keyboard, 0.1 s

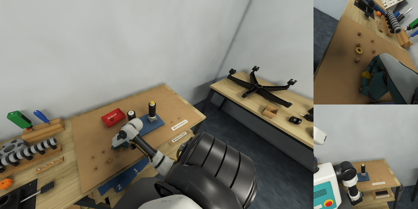R -200 696 311, 0 100 0, -98 0 -22, 7, tips 18 31 106, 18 62 108, 6 44 69, -10 40 61, -21 39 55. Base. Head -51 42. Camera 701, 2 69 72, 100 -3 0

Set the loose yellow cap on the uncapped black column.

> r1 x7 middle 0 0 -1 ring 0 0 -1 little -1 0 -1
